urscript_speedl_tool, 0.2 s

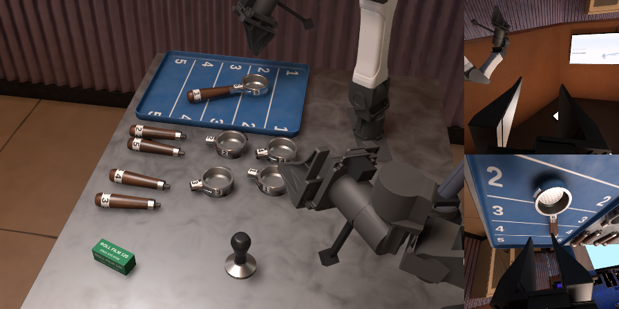R 57 709 1199, -49 85 -19, 31 -4 -95, 30. L 101 573 614, -47 -7 88, -83 -29 -47, 60. Camera 819, 0 66 75, 100 0 0

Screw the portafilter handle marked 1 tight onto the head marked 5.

speedl(in_tool([-0.030, 0.005, -0.063, 0.00, 0.00, 0.00]), a=5) # right
rq_move(154) # right
speedl(in_tool([0.000, 0.000, 0.000, 0.00, 0.00, 0.00]), a=5) # left
rq_move(52) # left
